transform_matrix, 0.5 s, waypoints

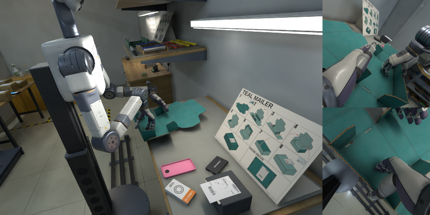R 287 -24 950, -50 -17 -85, 80 29 -53, 70, tips 14 1 124, 21 83 127, 4 88 124, -13 91 121, -28 92 108. L 384 106 1000, -64 -70 -33, -72 69 -5, 30, tips 55 -104 75, 27 -143 97, 4 -154 102, -18 -145 98, -41 -123 86. Base. Camera 223 -959 1540, 18 87 -45, 96 -26 -11
right matrix: -0.332 0.800 -0.500 0.287 0.943 0.287 -0.169 -0.024 0.008 -0.527 -0.850 0.950; gripper: 0.070; thumb: 0.014 0.001 0.124; index: 0.021 0.083 0.127; middle: 0.004 0.088 0.124; ring: -0.013 0.091 0.121; little: -0.028 0.092 0.108
left matrix: -0.266 -0.724 -0.636 0.384 -0.206 0.687 -0.696 0.106 0.942 -0.055 -0.332 1.000; gripper: 0.030; thumb: 0.055 -0.104 0.075; index: 0.027 -0.143 0.097; middle: 0.004 -0.154 0.102; ring: -0.018 -0.145 0.098; little: -0.041 -0.123 0.086
base: 0.000 0.000 0.000

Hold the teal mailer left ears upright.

right matrix: -0.330 0.790 -0.517 0.287 0.944 0.276 -0.180 -0.026 0.001 -0.547 -0.837 0.943; gripper: 0.077; thumb: 0.015 0.004 0.125; index: 0.021 0.095 0.126; middle: 0.004 0.096 0.125; ring: -0.013 0.092 0.121; little: -0.028 0.093 0.108
left matrix: -0.598 -0.601 -0.530 0.347 -0.181 0.746 -0.641 0.111 0.781 -0.287 -0.555 0.979; middle: 0.004 -0.153 0.103; little: -0.040 -0.123 0.082
